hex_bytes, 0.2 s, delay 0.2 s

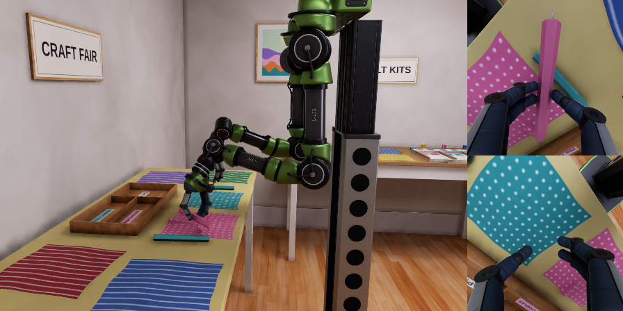R -93 403 1643, 0 100 0, 72 0 -69, 39, tips 0 -29 145, 12 28 146, -12 28 146. L -131 443 1261, -6 100 -1, -78 -5 -62, 19, tips 0 17 145, 12 -19 147, -12 -19 147. Base. Camera 1326, 0 18 98, 100 -1 0

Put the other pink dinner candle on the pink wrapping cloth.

800800800800800800AE580080080080080080080080080074A7317F38067E29C6F7D800800800800800800800800800800800800
